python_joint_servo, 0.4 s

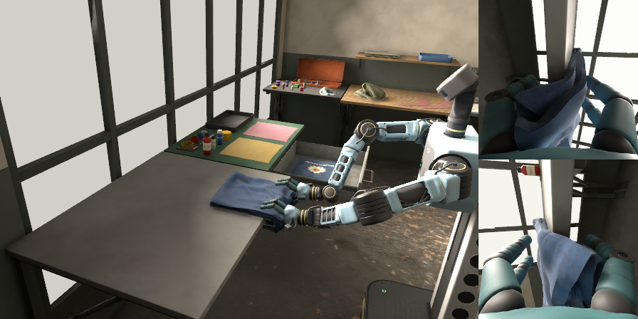R joints 91 -9 -145 73 -163 70 140, 653 -7 732, 98 -4 -19, -19 0 -98, 78, tips 19 -47 131, 19 47 131, -19 48 131, -19 -49 131. L joints 79 39 -121 91 -24 -56 -53, 660 194 731, 98 -4 -19, 19 -1 98, 68, tips 19 44 131, 19 -40 131, -19 -40 131, -19 42 131. Torso joints 531. Base. Camera 357 1396 1512, 30 -86 -40, -94 -34 3
right.servo_j([1.597, -0.153, -2.525, 1.273, -2.843, 1.221, 2.446])
right.gripper.move(0.078)
right.move_thumb(0.019, -0.047, 0.131)
right.move_index(0.019, 0.047, 0.131)
right.move_middle(-0.019, 0.048, 0.131)
right.move_ring(-0.019, -0.049, 0.131)
left.servo_j([1.386, 0.683, -2.113, 1.588, -0.417, -0.979, -0.919])
left.gripper.move(0.068)
left.move_thumb(0.019, 0.044, 0.131)
left.move_index(0.019, -0.040, 0.131)
left.move_middle(-0.019, -0.040, 0.131)
left.move_ring(-0.019, 0.042, 0.131)
torso.move(0.531)
base.move(0.000, 0.000, 0.000)

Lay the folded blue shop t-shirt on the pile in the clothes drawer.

right.servo_j([1.628, -0.141, -2.512, 1.354, -2.839, 1.271, 2.451])
right.gripper.move(0.064)
right.move_thumb(0.019, -0.040, 0.131)
right.move_index(0.019, 0.039, 0.131)
right.move_middle(-0.019, 0.040, 0.131)
right.move_ring(-0.019, -0.043, 0.131)
left.servo_j([1.399, 0.723, -2.117, 1.663, -0.416, -1.010, -0.942])
left.gripper.move(0.059)
left.move_thumb(0.019, 0.039, 0.131)
left.move_index(0.019, -0.036, 0.131)
left.move_middle(-0.019, -0.036, 0.131)
left.move_ring(-0.019, 0.036, 0.131)
